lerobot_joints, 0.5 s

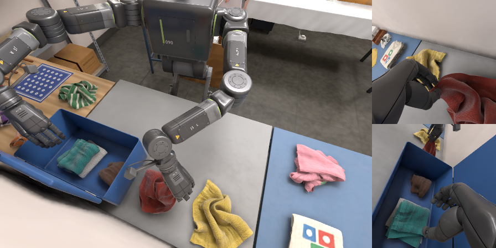R joints 104 42 -97 55 -58 75 124, 604 -297 1002, -4 -8 -100, 41 91 -9, 52, tips 15 13 125, 21 80 125, 4 80 125, -12 80 122, -27 83 109. L joints 86 11 -86 53 48 -89 94, 665 146 880, -3 -3 -100, -62 -79 4, 3, tips 18 -42 122, 21 -60 125, 3 -59 125, -12 -54 121, -28 -56 109. Torso joints 263. Base. Camera 785 213 1514, -53 -14 -84, -24 97 0
{"right_j1.pos": 103.9, "right_j2.pos": 42.2, "right_j3.pos": -97.0, "right_j4.pos": 55.1, "right_j5.pos": -57.7, "right_j6.pos": 75.3, "right_j7.pos": 124.3, "right_grip.pos": 54, "right_thumb_x.pos": 14.9, "right_thumb_y.pos": 13.2, "right_thumb_z.pos": 124.6, "right_index_x.pos": 21.0, "right_index_y.pos": 80.3, "right_index_z.pos": 125.2, "right_middle_x.pos": 3.9, "right_middle_y.pos": 80.2, "right_middle_z.pos": 125.3, "right_ring_x.pos": -12.4, "right_ring_y.pos": 80.3, "right_ring_z.pos": 121.6, "right_little_x.pos": -27.3, "right_little_y.pos": 82.9, "right_little_z.pos": 109.4, "left_j1.pos": 86.2, "left_j2.pos": 11.1, "left_j3.pos": -86.4, "left_j4.pos": 52.6, "left_j5.pos": 48.2, "left_j6.pos": -89.4, "left_j7.pos": 94.5, "left_grip.pos": 3, "left_thumb_x.pos": 17.8, "left_thumb_y.pos": -41.6, "left_thumb_z.pos": 121.8, "left_index_x.pos": 21.0, "left_index_y.pos": -59.7, "left_index_z.pos": 125.4, "left_middle_x.pos": 3.4, "left_middle_y.pos": -59.3, "left_middle_z.pos": 124.8, "left_ring_x.pos": -12.4, "left_ring_y.pos": -54.2, "left_ring_z.pos": 121.3, "left_little_x.pos": -27.5, "left_little_y.pos": -56.4, "left_little_z.pos": 108.9, "t1.pos": 262.5, "forward.pos": 0.0, "left.pos": 0.0, "turn_left.pos": 0.0}

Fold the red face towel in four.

{"right_j1.pos": 104.8, "right_j2.pos": 43.8, "right_j3.pos": -97.2, "right_j4.pos": 59.1, "right_j5.pos": -58.1, "right_j6.pos": 73.2, "right_j7.pos": 128.6, "right_grip.pos": 40, "right_thumb_x.pos": 14.9, "right_thumb_y.pos": 20.2, "right_thumb_z.pos": 124.6, "right_index_x.pos": 21.0, "right_index_y.pos": 72.8, "right_index_z.pos": 125.2, "right_middle_x.pos": 3.9, "right_middle_y.pos": 72.7, "right_middle_z.pos": 125.3, "right_ring_x.pos": -12.4, "right_ring_y.pos": 72.9, "right_ring_z.pos": 121.6, "right_little_x.pos": -27.3, "right_little_y.pos": 76.7, "right_little_z.pos": 109.4, "left_j1.pos": 87.8, "left_j2.pos": 13.7, "left_j3.pos": -85.3, "left_j4.pos": 58.2, "left_j5.pos": 49.0, "left_j6.pos": -92.1, "left_j7.pos": 93.7, "left_grip.pos": 0, "left_thumb_x.pos": 17.6, "left_thumb_y.pos": -53.5, "left_thumb_z.pos": 116.8, "left_index_x.pos": 20.4, "left_index_y.pos": -48.8, "left_index_z.pos": 121.4, "left_middle_x.pos": 3.9, "left_middle_y.pos": -54.3, "left_middle_z.pos": 122.7, "left_ring_x.pos": -12.5, "left_ring_y.pos": -54.2, "left_ring_z.pos": 121.3, "left_little_x.pos": -27.5, "left_little_y.pos": -56.4, "left_little_z.pos": 108.9, "t1.pos": 262.5, "forward.pos": -0.2, "left.pos": 0.0, "turn_left.pos": 0.0}
